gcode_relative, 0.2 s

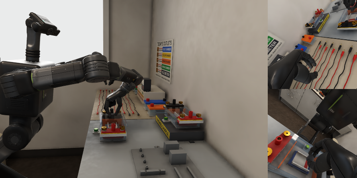R 434 -42 108, -3 1 -100, -100 2 3, 14, tips 15 33 123, 24 62 125, 6 62 125, -10 43 56, -22 42 51. L 408 427 193, 0 0 -100, -87 50 0, 16, tips 15 -31 125, 24 -62 126, 6 -62 125, -10 -41 66, -21 -39 59. Base. Camera 405 -1056 442, 13 97 -19, 99 -13 3

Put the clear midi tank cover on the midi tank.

T1 G91 G1 X2.4 Y-0.1 Z-3.5 A0.4 B1.7 C-1.5 S0.0
T2 G91 G1 X0.0 Y0.0 Z0.0 A0.0 B0.0 C0.0 S15.5
